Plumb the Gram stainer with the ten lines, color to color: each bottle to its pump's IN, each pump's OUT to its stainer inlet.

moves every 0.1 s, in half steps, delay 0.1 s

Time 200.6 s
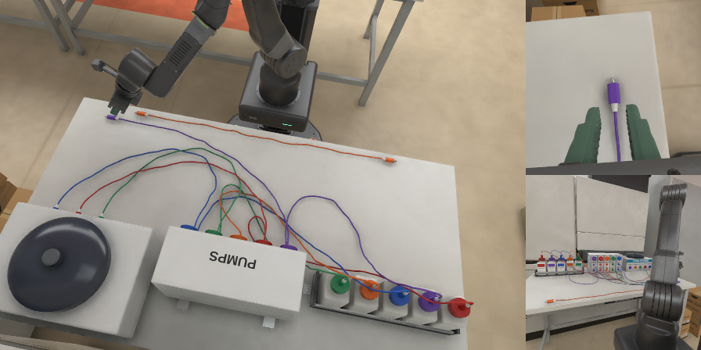C562 R398729426451586510520500598024e491620449

R502498500
R502500500
R496508501
R491520504
R483534506
R477544507500502498500
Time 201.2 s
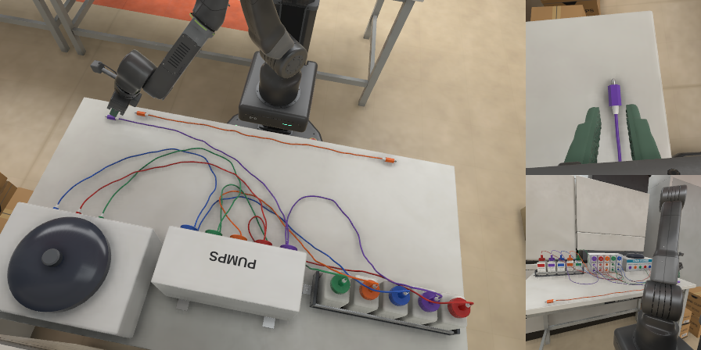C562 R396733426451586510520500598024e487622447

R477542505
R482532504500500500500
R491520504
R495510503
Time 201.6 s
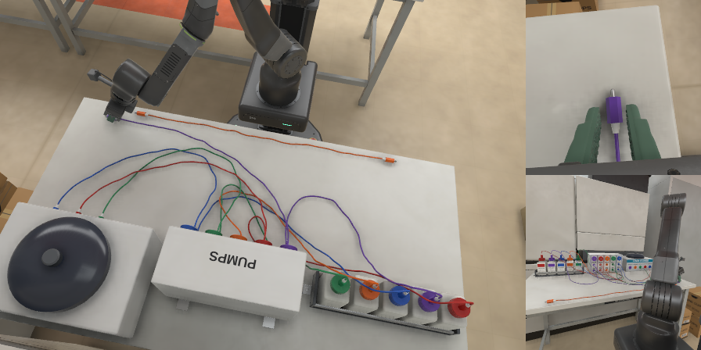C562 R392741427452587511521500598024e480626445

R498504502
hold
hold
R502498500500500500476
hold
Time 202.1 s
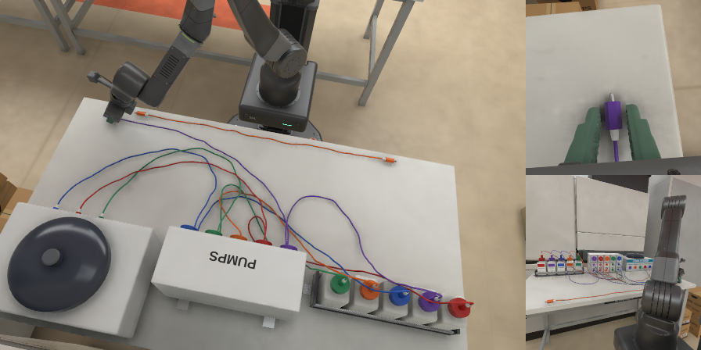C562 R391742427452587511521500598024e479626444

hold
hold
hold
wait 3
R502488500
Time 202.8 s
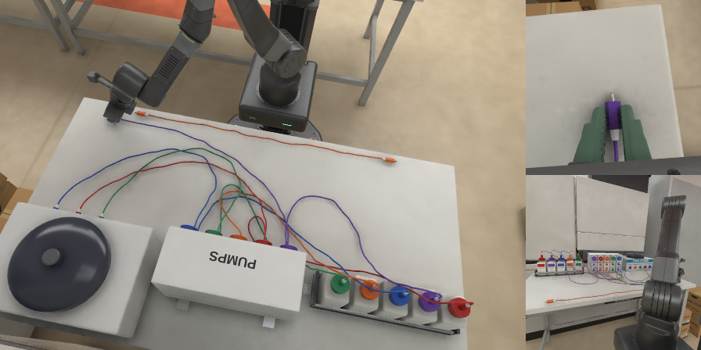C562 R391742427452587511521500598014e479626444

R502476500
R506458492500496500500
R512446481500490500500
R522434460500480500500
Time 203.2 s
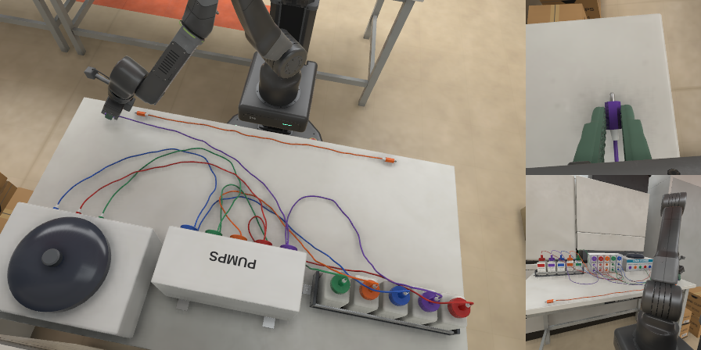C562 R392734425451587509517500599014e484623446

R529432440500470500500
R539436419500458500500
R548444403500450500500
R552456396500448500500
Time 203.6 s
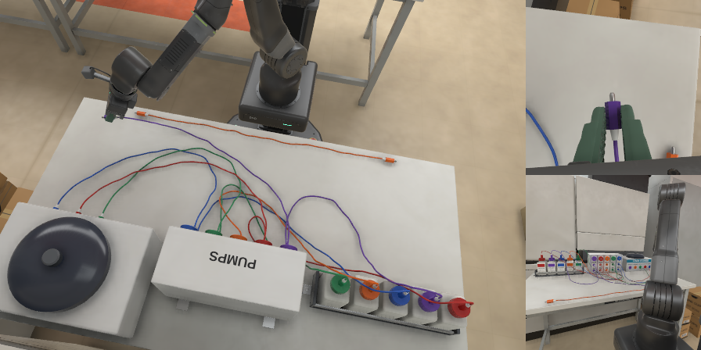C562 R400721408450587494487499599014e496618448

R556470393498448498500
R557486389498448498500
R558496386500448500500
R558504386500448500500
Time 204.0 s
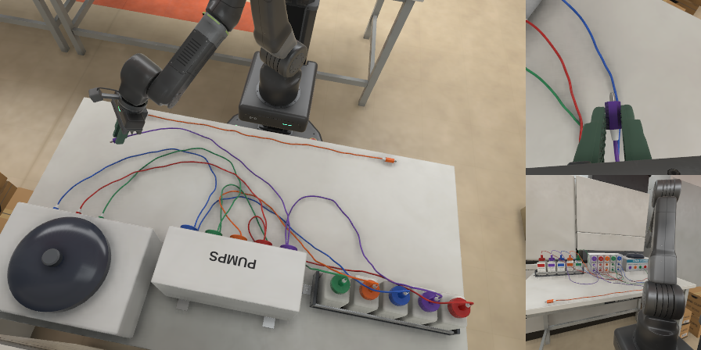C562 R411717387456587478454500589014e500617446

R561506388500448498500
R561508388500448498500
R561510388498448500500
R554516395498448500500
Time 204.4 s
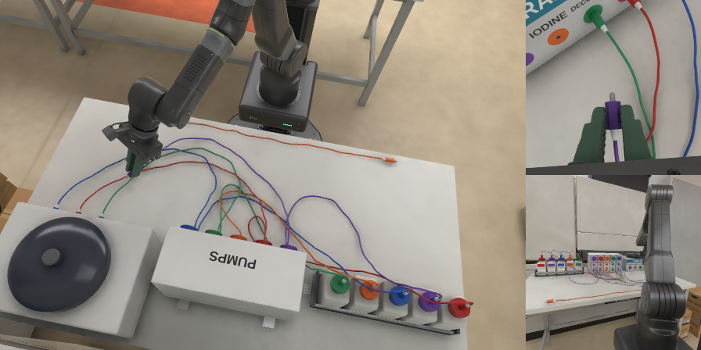C562 R424718362468587463424500565014e501619438

R547526407500448498500
R532540425500452498500
R520550442498458500500
R507548459500470500500
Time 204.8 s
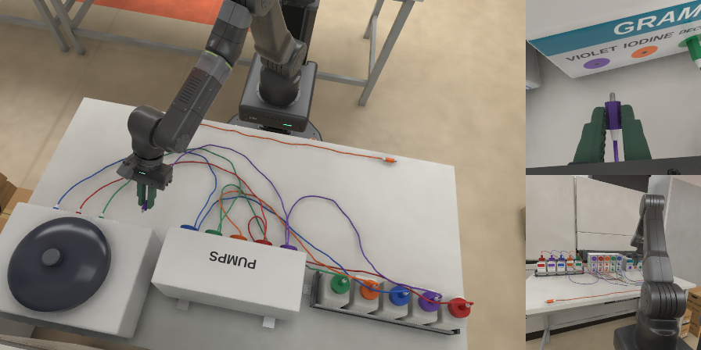C562 R433727341486587453404500529014e497627426

R500540473500482500500
R498524484
R498512492500498500500
hold
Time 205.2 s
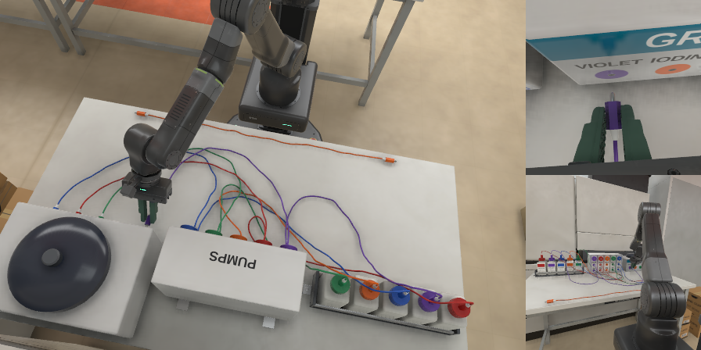C562 R433733337490587452402500521014e493630421

hold
hold
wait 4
R498498492
R496498482498498500500
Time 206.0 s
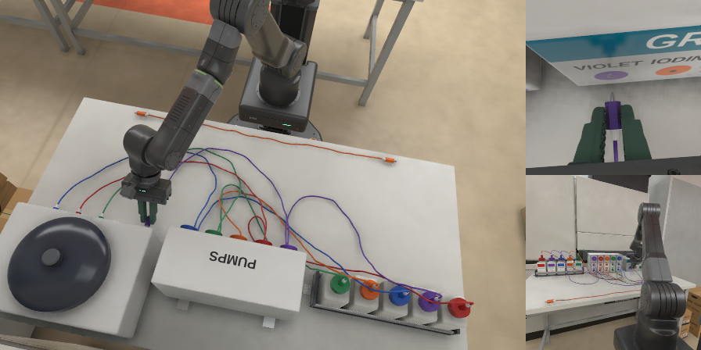C562 R432733336490587452402500521014e493631420

R497498478
R498498482
R498498484
R496498484
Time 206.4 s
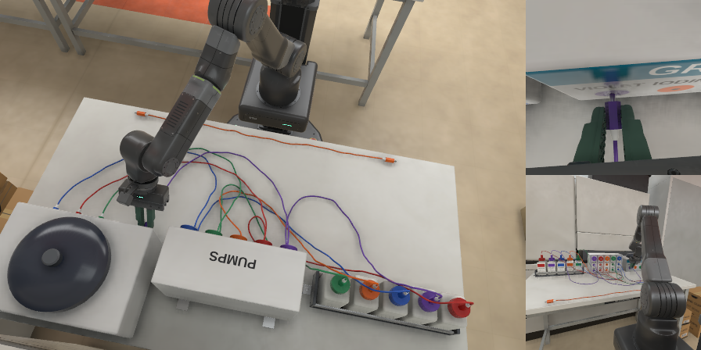C562 R431733332491587451402500520014e492633418

R496498480
R495498477
R496498480
hold
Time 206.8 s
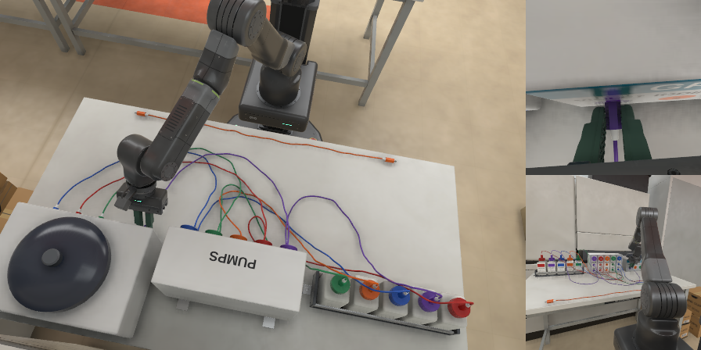C562 R431733330491588453402501520014e491635416

hold
R499498494496500501500
R500498502498500500510
hold
R502498502
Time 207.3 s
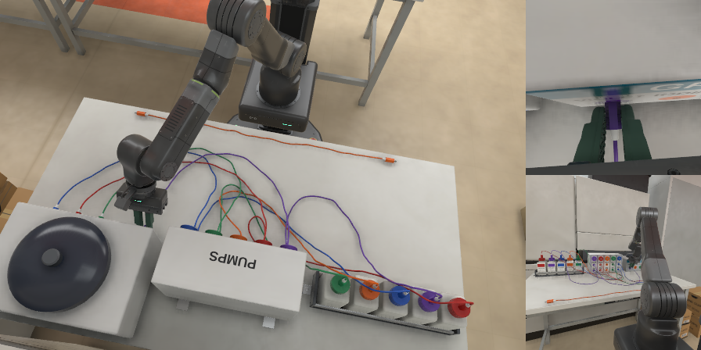C562 R431733330491588453402501519014e491635416

hold
hold
hold
hold
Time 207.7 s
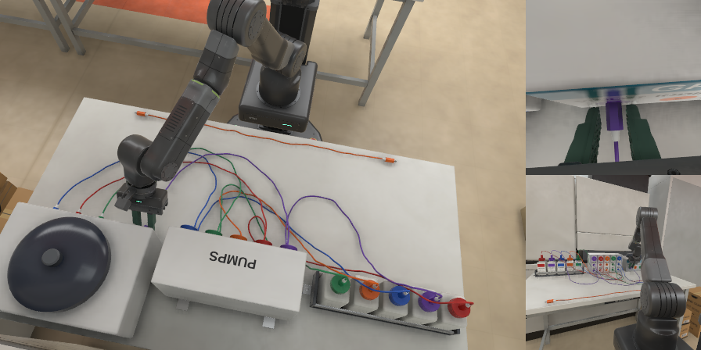C562 R431733330491587452402501519024e491634416

hold
hold
R502488508
R504478516500498500500
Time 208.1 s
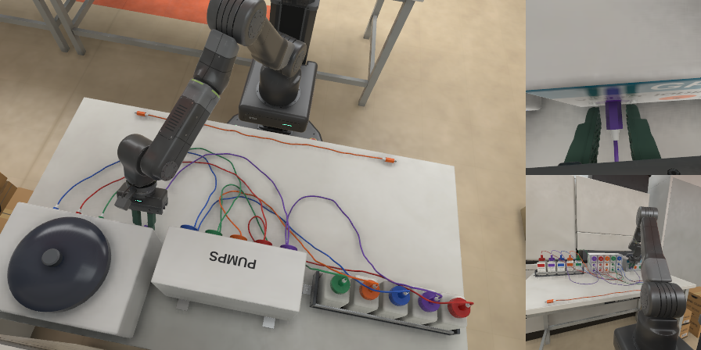C562 R431733330491587452402501520024e492634417

R509462531500494500500
R519452547500488500500
R538450559500482500500
R559456561500478500500
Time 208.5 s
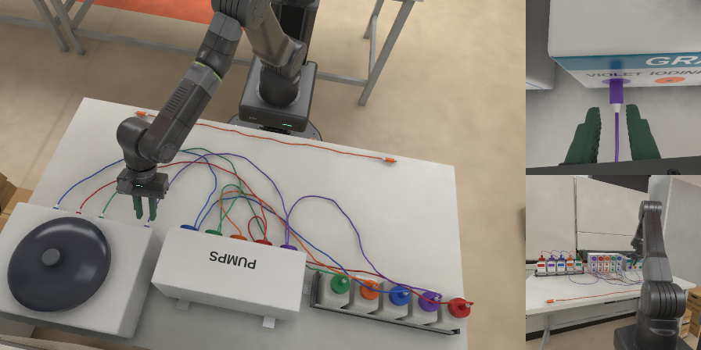C562 R435723340495587451401501511024e496627426

R586468554500474500500
R607480546500470500500
R620490541500468500500
R627496537500468500500
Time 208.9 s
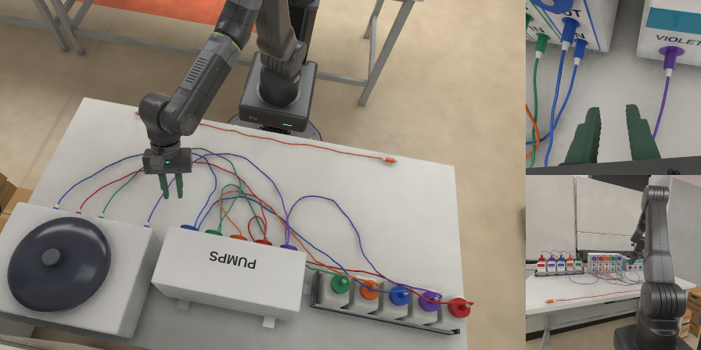C562 R457719350505587451401500489024e506618438

R629496534500468500500
R629496534502470500500
R629496534502470498500
R629496534500468498500
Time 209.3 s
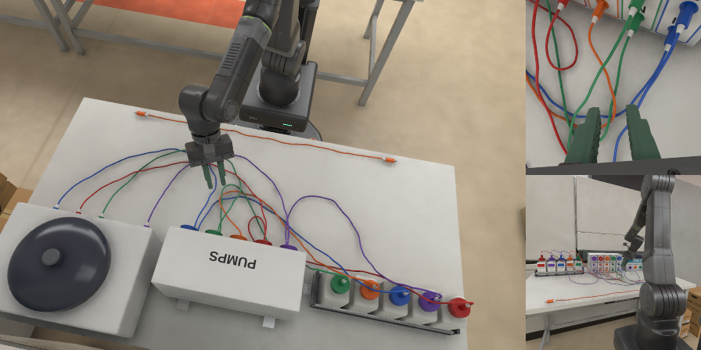C562 R481718357515587454405500470024e515614446

R629496536500468500500
R629496536500468500500
R627496535500468498500
R627496535500470498500
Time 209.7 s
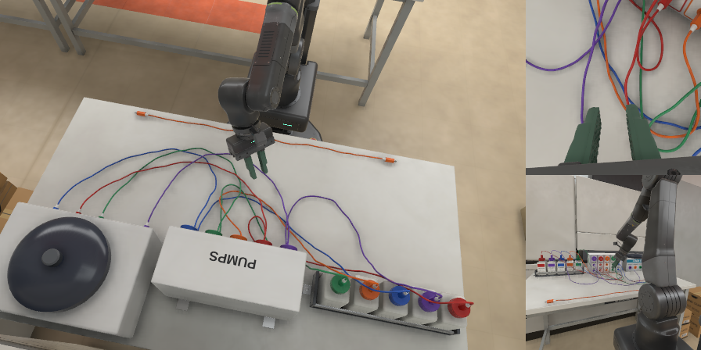C562 R509718365525587458415500448024e524611457

R627496537500470498500
R629496536500468498500
R627496535500468500500
R627496535500468500500
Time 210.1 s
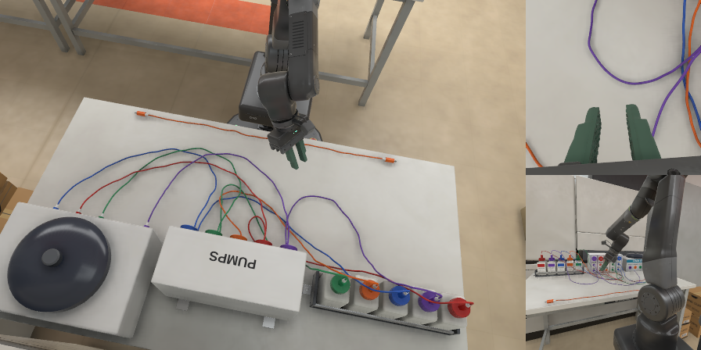C562 R541717373535587466431500428024e529609468

R627496535500468498500
R627498537502470498500
R627504535502470498500
R624512533500468498500
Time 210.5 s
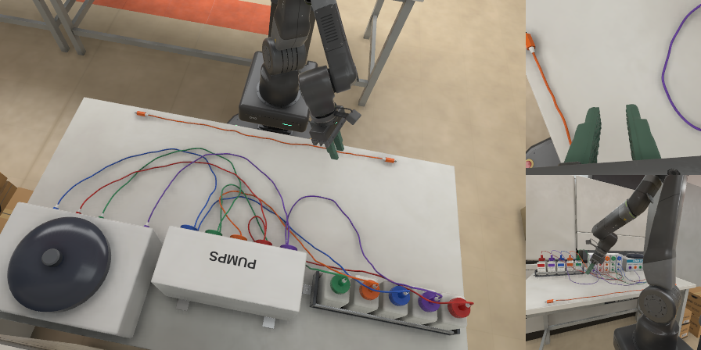C562 R568717382542587475450500414024e530609469

R621526534500468498500
R616536533500470498500
R605542530500472498500
R590540525500476498500
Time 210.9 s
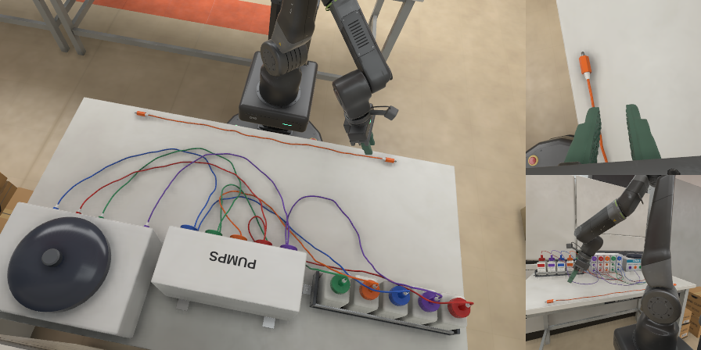C562 R590723388547587484468500405024e535610464

R564530518500482498500
R540518512500490498500
R519508504
R506502501502498500500
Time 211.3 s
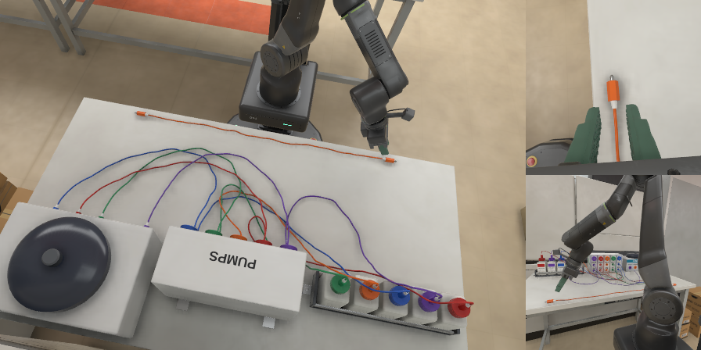C562 R603729392549587489479499402024e543612457

R500498500
hold
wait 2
R496500501
hold
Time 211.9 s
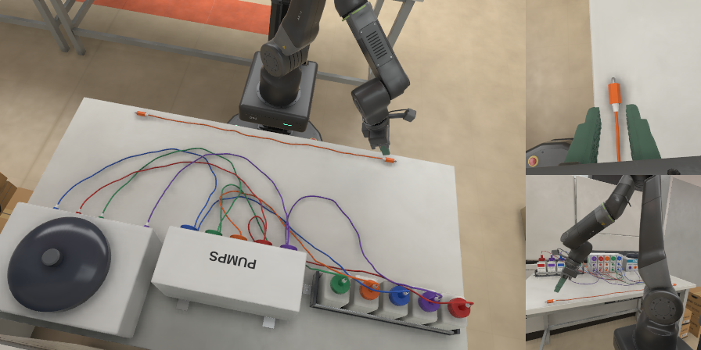C562 R603729392549587490480500402024e544612456

hold
hold
R503510497
R511522495
R520536496
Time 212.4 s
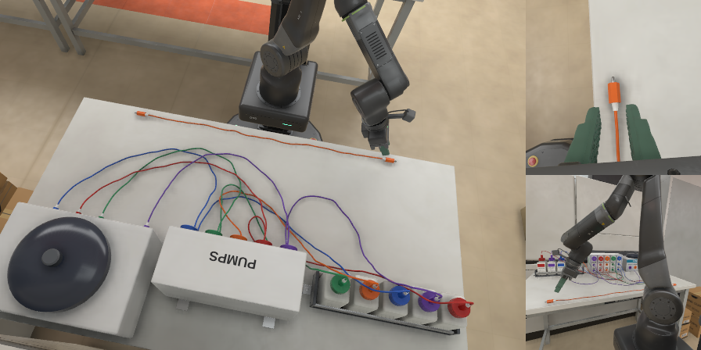C562 R603731391549587490479500402024e545613454

R525546494498500500500
R523544495
R518534496
R512520497
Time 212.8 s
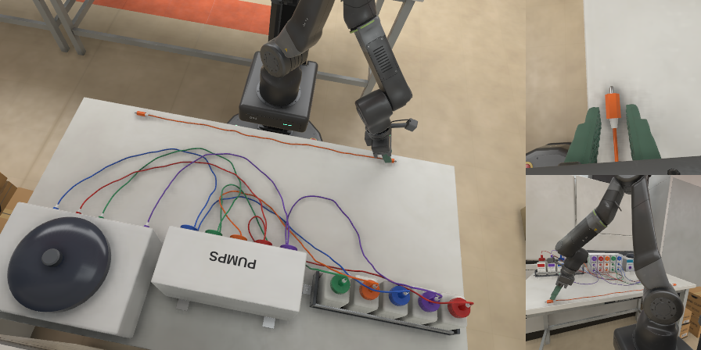C562 R608739390549587489480499402024e552615448

R506510499
R502504500
hold
hold
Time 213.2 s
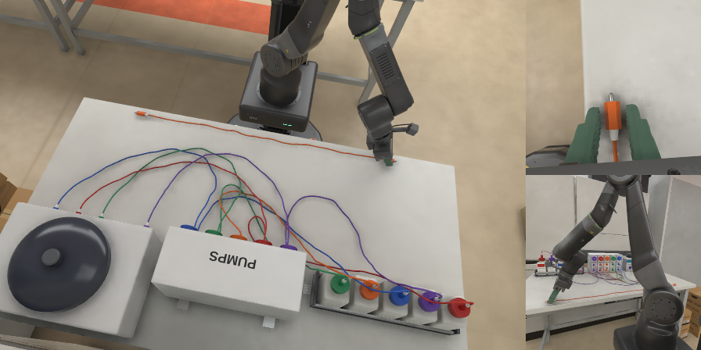C562 R610742390549587489480499402024e554617446

R498498502500500498476
hold
hold
hold
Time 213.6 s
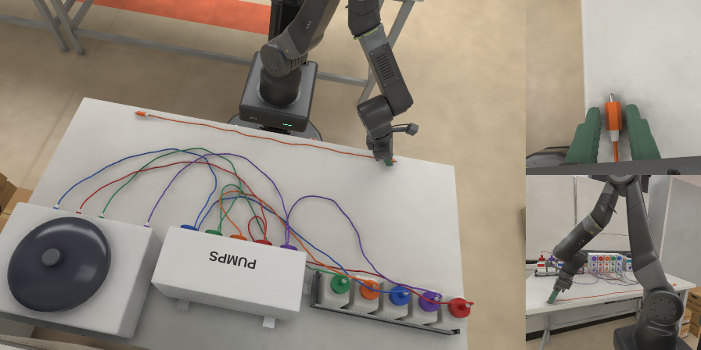C562 R610742390549586489480499402024e554617446

hold
hold
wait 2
R498488500
R496474499500502500500
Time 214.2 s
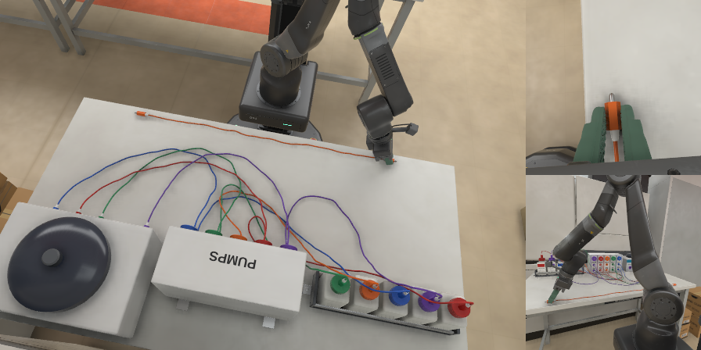C562 R610742390549586489480499402014e554617446

R489454496500504500500
R479436490500508500500
R458422479500518500500
R440416469500526500500
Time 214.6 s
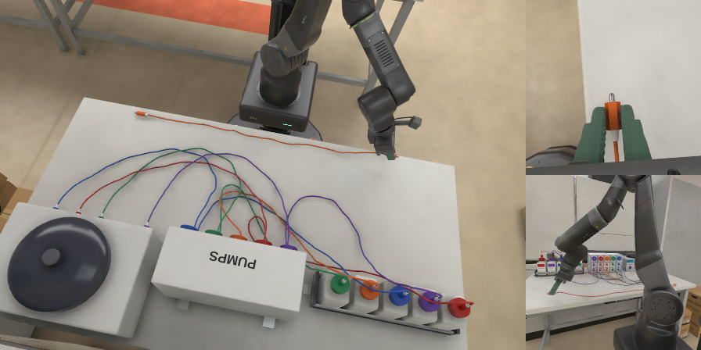C562 R605729387548586486472500404014e545613455

R423416458500534500500
R411422452500540502500
R402436448500542502500
R395454444500542500500
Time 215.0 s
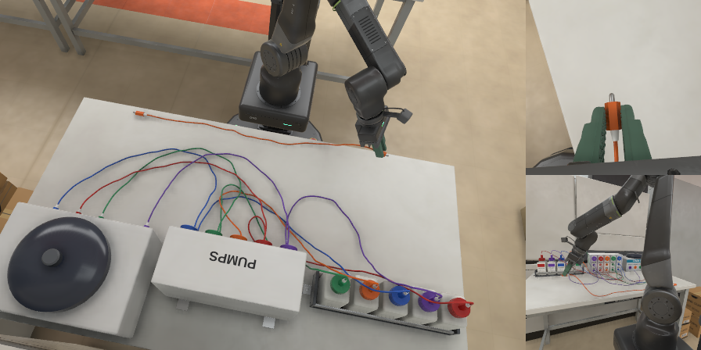C562 R589713378543587475450500413014e536610463

R388476439500542500500
R383492438498542500500
R381502437498542502500
R379506437500542502500
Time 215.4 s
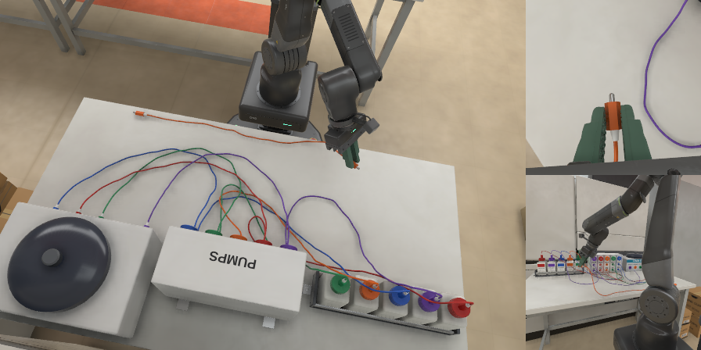C562 R561708363532586461423500436014e532610465

R377508438500542502500
R377508438500542500500
R377508438500542500500
R377506438498542502500
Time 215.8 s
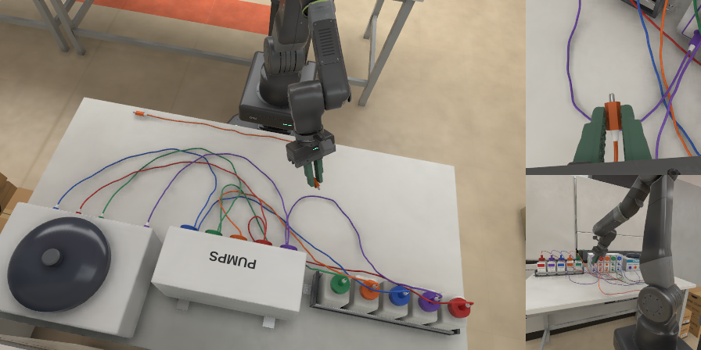C562 R535710350519587454407501463014e530611456

R377506438498542502500
R380508439500542502500
R384512440500542500500
R393520444500540500500
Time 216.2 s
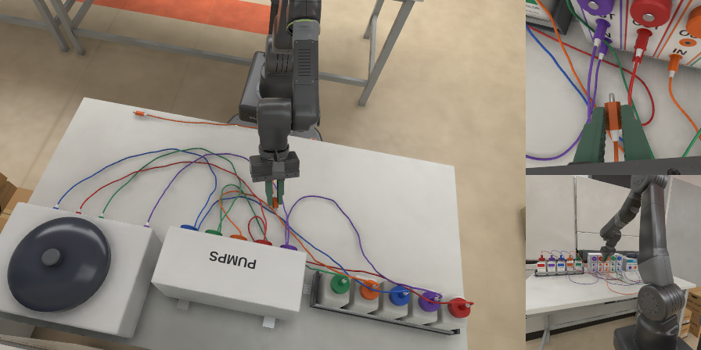C562 R509711336503587451400500494014e527614443

R415532450500538502500
R440542454498534502500
R466546460498524500500
R485542469498514500500
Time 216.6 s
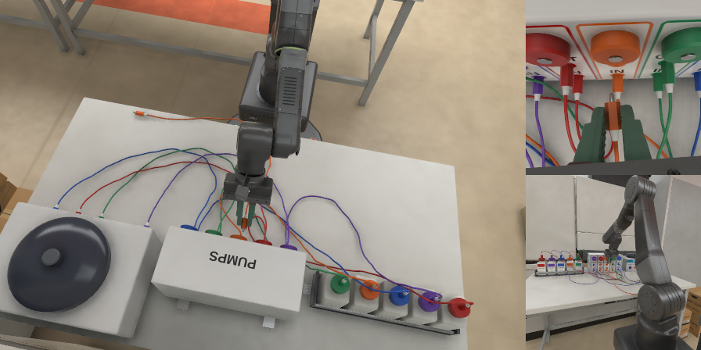C562 R494719326491587451402500518014e524619430

R496528480500508500500
R500514490
R499504496
R500500500
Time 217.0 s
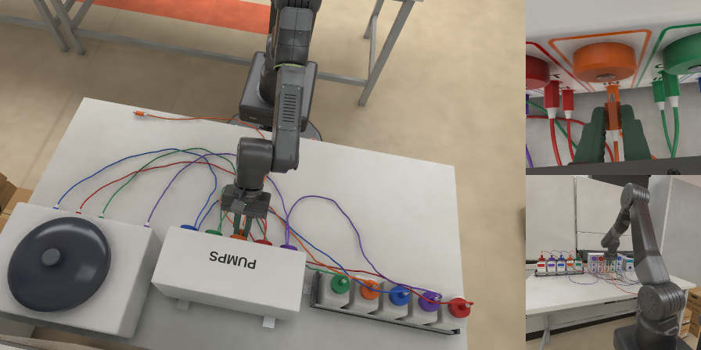C562 R493724323489587452402500522014e523622425

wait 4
R502498502
hold
hold
hold
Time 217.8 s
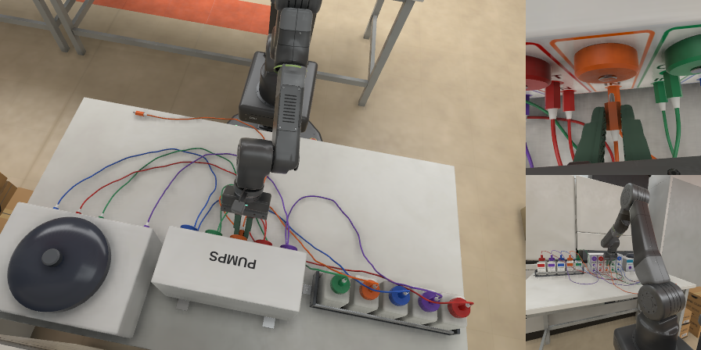C562 R494724323489587452402500522014e523622425

R497498495498500500500
R495498487
R494498483498498502500
R496498482
R496498482
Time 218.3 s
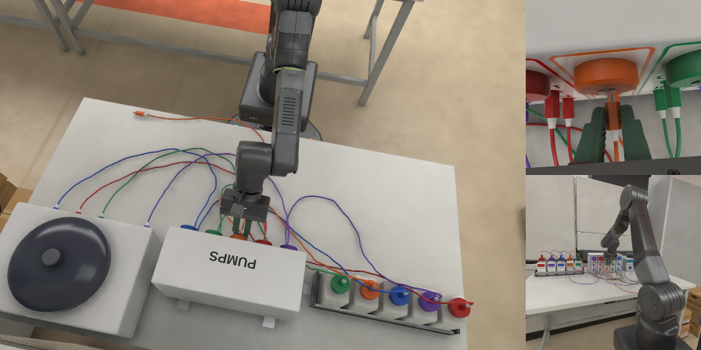C562 R493723320489586451402499521014e523623422

R496498482
R496498482
R495498479
R496498482
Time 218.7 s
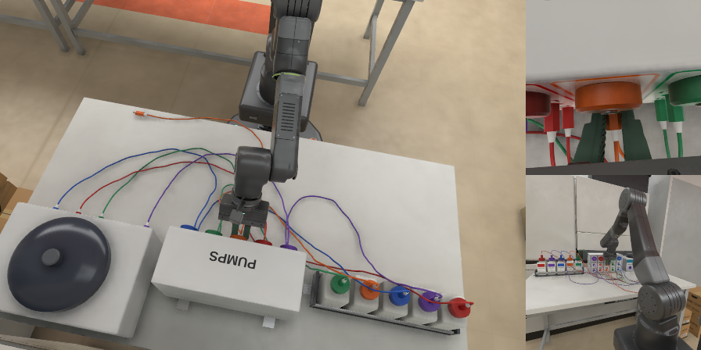C562 R492724317489587452402499521014e523625420

hold
hold
R499498494496500501500
R500498502498500500510
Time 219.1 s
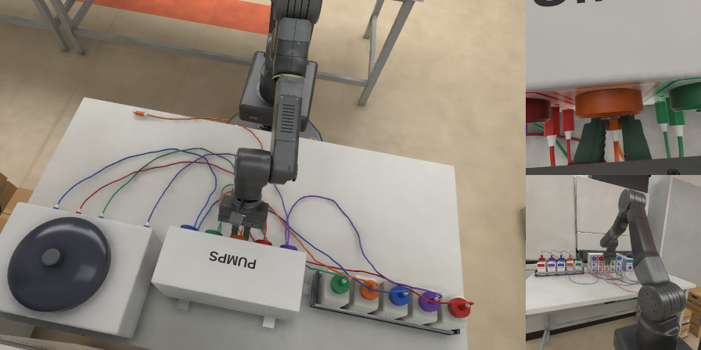C562 R492724317489587452402499521014e523625420

R501498504
hold
hold
R500498502500500500500
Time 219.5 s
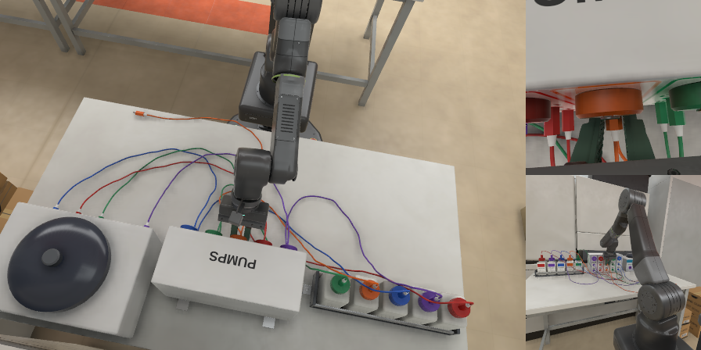C562 R492724317489587452402499521024e523624420

hold
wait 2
R502490508
R502480518500502500500
R504466538500508500500
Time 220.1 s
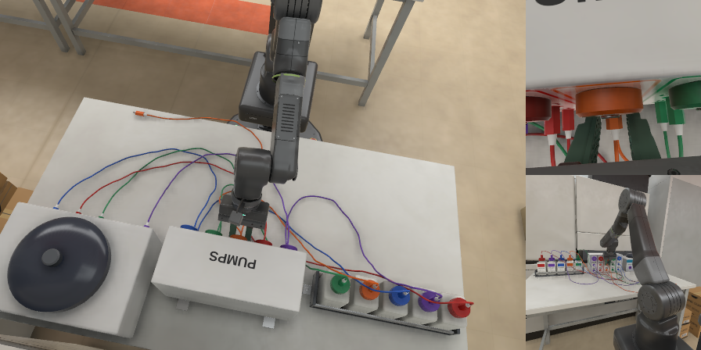C562 R492722318489587452402499521024e523623422

R503456557500516500500
R491458580500526500500
R473470596500534500500
R448484604500540500500
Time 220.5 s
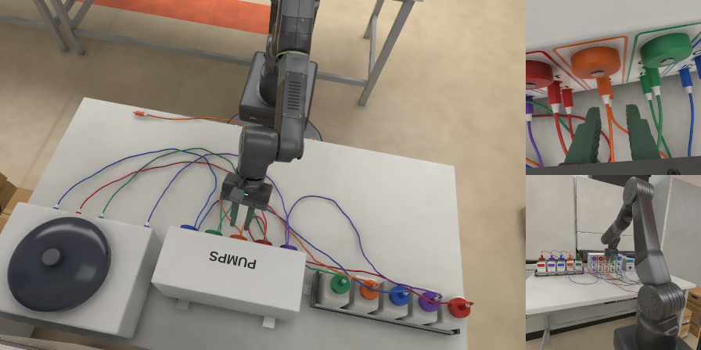C562 R492715329483587454406499533024e525618433

R430496606500544500500
R421502606500544500500
R418504609500544502500
R416506609500544502500
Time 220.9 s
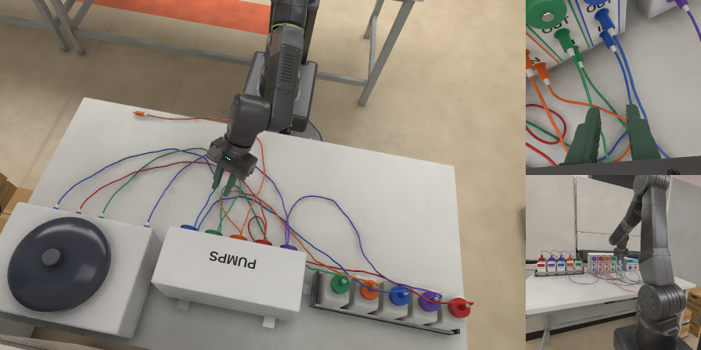C562 R476713355468587462423500564024e523612450

R418506609500544500500
R418506607500544500500
R416504609500544502500
R416504609500544502500
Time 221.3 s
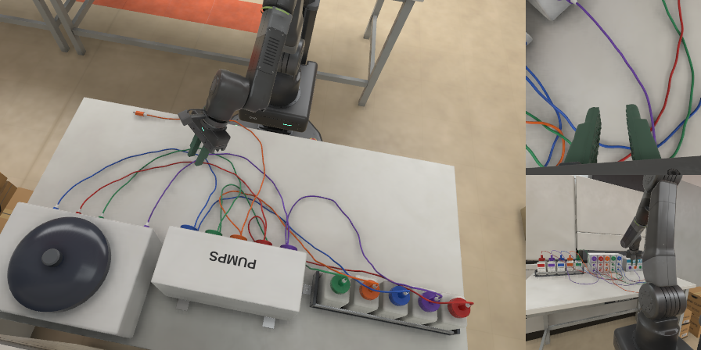C562 R460715376459587472445500583024e522611457

R418506609500544502500
R420512608502544500500
R419518606502546500500
R421530606500546502500
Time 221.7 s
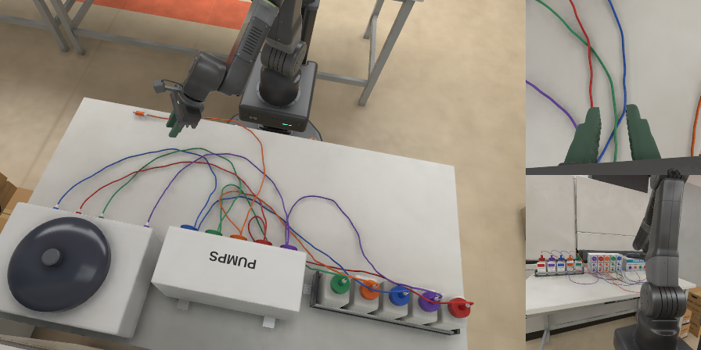C562 R440717403452587489479500598024e518611461

R425540603500544502500
R433544593500540502500
R442542579502536502500
R459532556502526502500
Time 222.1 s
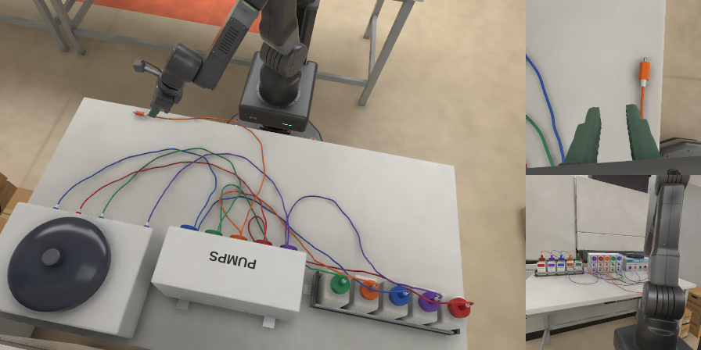C562 R425725424450587505510500599024e508613457

R475520534500516500500
R489508517
hold
hold
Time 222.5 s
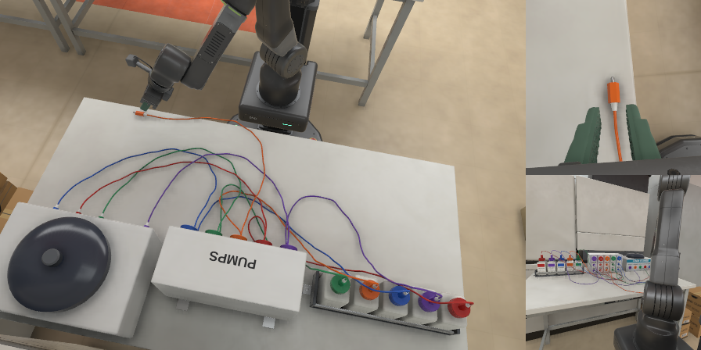C562 R420729430451587510520500598024e505614455

hold
hold
hold
R502500500
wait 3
R496508501
R488520503500502500500
